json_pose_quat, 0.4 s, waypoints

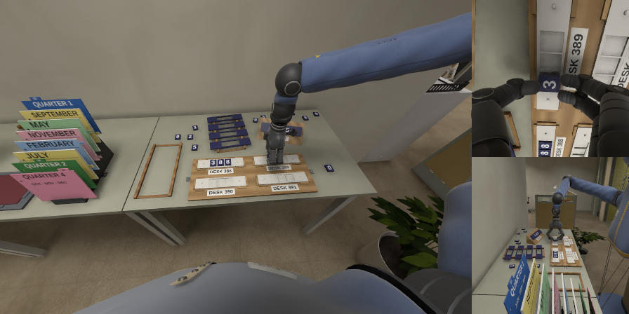R 609 -160 41, 0 0 -100, -100 -8 0, 29, tips 0 -28 159, 15 24 160, -15 23 161. Base. Head 1 50. Camera 134 -4 606, 64 1 -76, 1 -100 0
{"arm": {"position": [0.609, -0.160, 0.041], "rotation": [0.001, 0.737, -0.676, -0.001], "gripper": 0.029, "thumb": [0.000, -0.028, 0.159], "index": [0.015, 0.024, 0.160], "middle": [-0.015, 0.023, 0.161]}, "base": [0.000, 0.000, 0.000], "head": [0.011, 0.866]}

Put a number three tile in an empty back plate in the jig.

{"arm": {"position": [0.609, -0.159, 0.039], "rotation": [0.002, 0.736, -0.677, -0.004], "gripper": 0.014, "thumb": [0.000, -0.022, 0.157], "index": [0.015, 0.019, 0.159], "middle": [-0.015, 0.019, 0.159]}}
